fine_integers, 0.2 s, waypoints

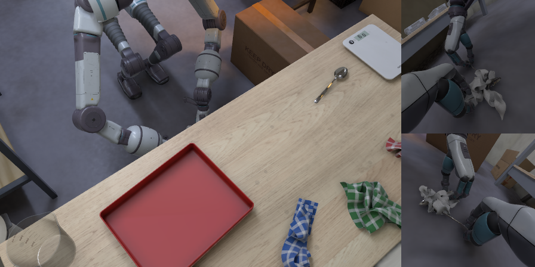R 661 -60 23, 0 1 -100, 21 98 1, 0, tips 22 50 153, 30 71 154, 7 67 154. L 563 66 22, 0 0 -100, -86 51 0, 20, tips 22 -38 153, 30 -78 155, 6 -78 154. Base. Camera 1401 -523 1790, -41 29 -87, 58 82 0
66140,-5982,2325,-3273,-31225,-120,0,2194,5018,15250,3041,7136,15351,657,6727,15418,56292,6600,2231,-15487,27272,19,1979,2165,-3771,15292,2951,-7796,15483,564,-7783,15412,0,0,0

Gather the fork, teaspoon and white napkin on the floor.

66142,-5981,2332,-3270,-31218,-121,0,2033,6860,14532,2997,6067,14946,691,5618,14825,56210,6649,2066,-15496,27282,84,1278,2159,-4000,15292,2951,-7196,15383,564,-7383,15412,3,1,1
